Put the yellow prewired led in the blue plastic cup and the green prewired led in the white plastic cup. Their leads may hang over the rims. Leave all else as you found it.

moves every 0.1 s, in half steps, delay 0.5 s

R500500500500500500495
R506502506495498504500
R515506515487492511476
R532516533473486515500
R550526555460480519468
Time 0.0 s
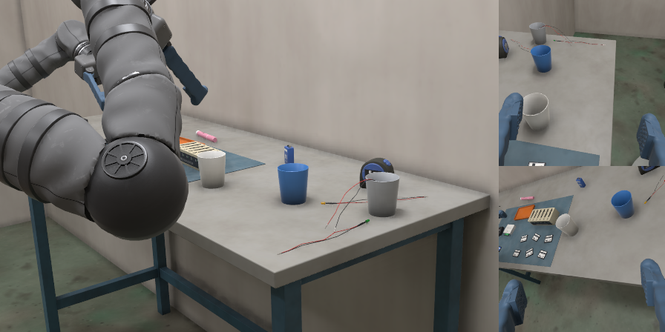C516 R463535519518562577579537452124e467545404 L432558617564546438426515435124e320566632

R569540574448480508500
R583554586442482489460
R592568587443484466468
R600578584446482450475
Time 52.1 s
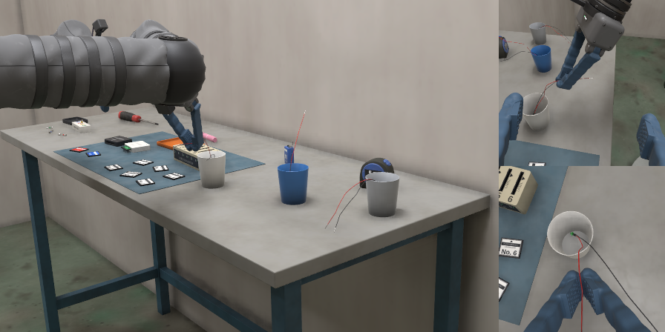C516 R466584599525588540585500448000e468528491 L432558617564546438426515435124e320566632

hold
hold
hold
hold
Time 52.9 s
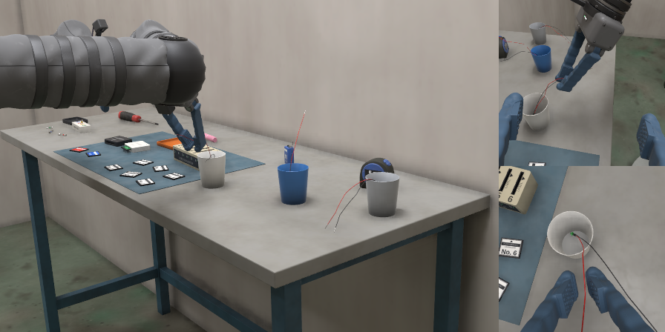C516 R466584599525588540585500448037e468528491 L432558617564546438426515435124e320566632

R491454484507500495500
R488436475510500494540
R486416463513500493540
R484402450515500490540
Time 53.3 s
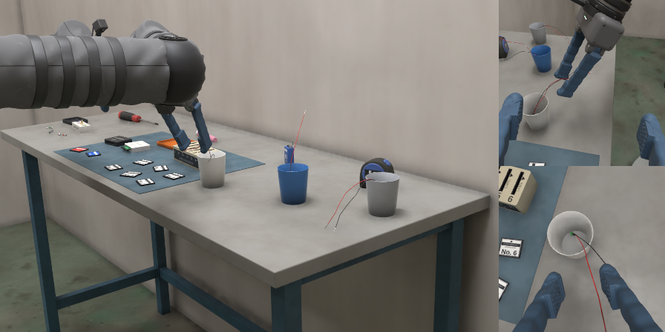C516 R466583599525588540585500448040e468528491 L432558617564546438426515435124e320566632

R482402445516500491539
R483408447515500490535
R489426458511500492500
R491446470507500495500
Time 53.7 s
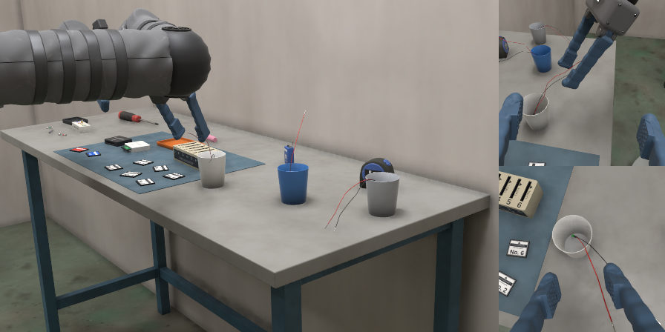C516 R464573595528585545585500448074e471523486 L432558617564546438426515435124e320566632

R495470484
hold
R499496497500500500500
hold
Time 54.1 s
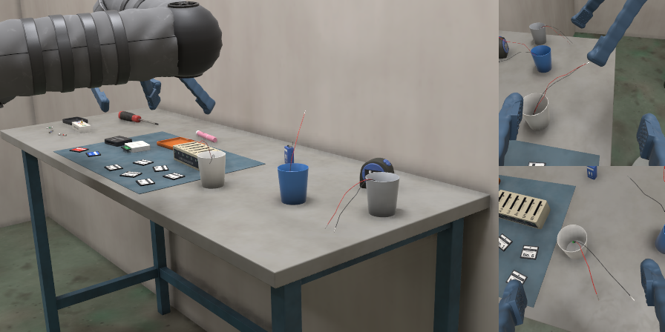C516 R461556585533578554585500448124e476515476 L432558617564546438426515435124e320566632

hold
hold
hold
hold
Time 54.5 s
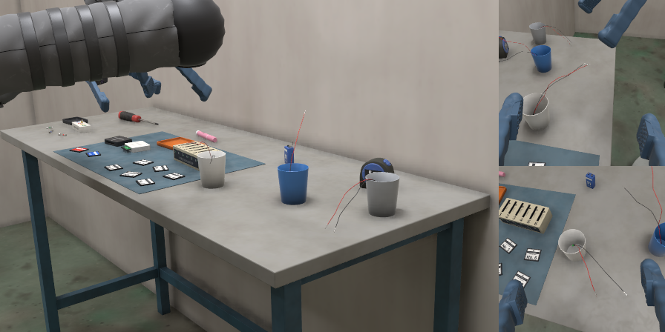C516 R461552583534577555585500448124e476512474 L432558617564546438426515435124e320566632

hold
hold
hold
hold
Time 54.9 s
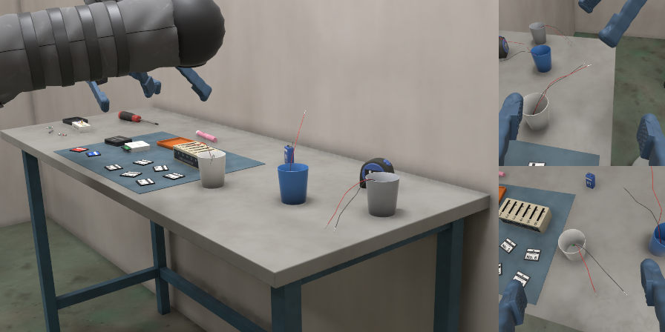C516 R461552583534577555585500448124e476512473 L432558617564546438426515435124e320566632

hold
hold
hold
hold
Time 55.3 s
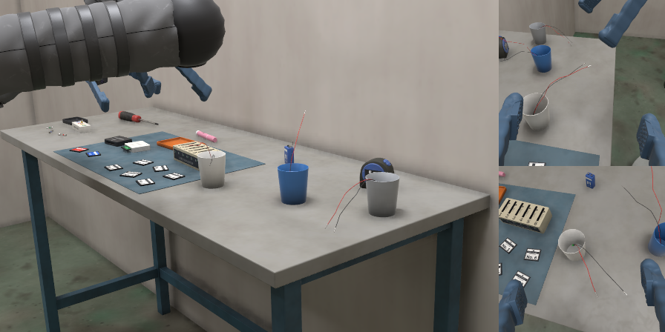C516 R461552583534577555585500448124e476512473 L432558617564546438426515435124e320566632

hold
hold
hold
hold
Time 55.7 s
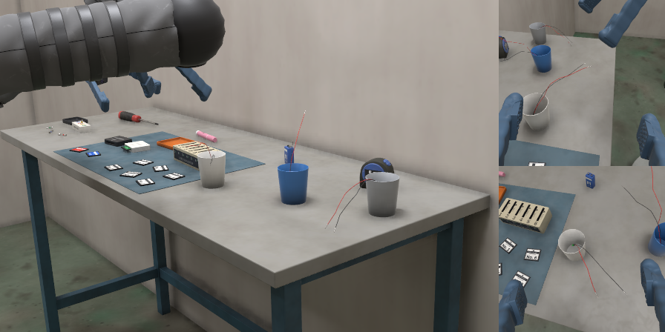C516 R461552583534577555585500448124e476512473 L432558617564546438426515435124e320566632

hold
hold
hold
hold
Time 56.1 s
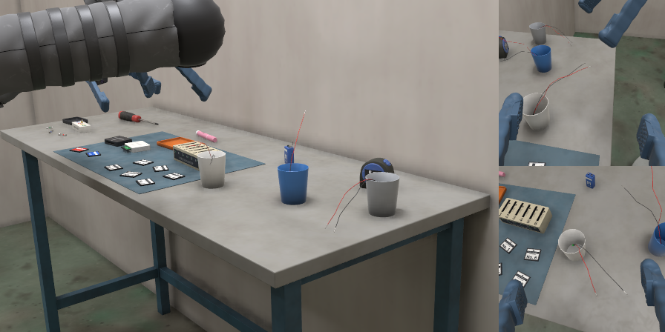C516 R461552583534577555585500448124e476512473 L432558617564546438426515435124e320566632

hold
hold
hold
hold
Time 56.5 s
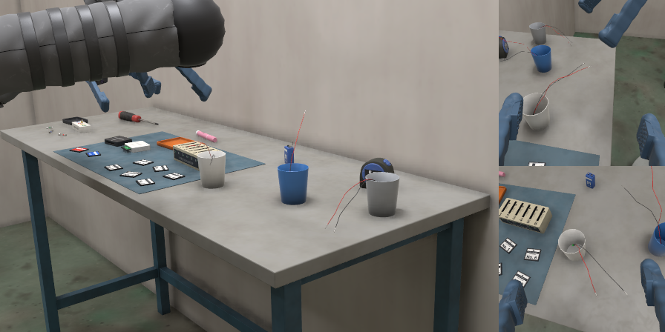C516 R461552583534577555585500448124e476512473 L432558617564546438426515435124e320566632

done
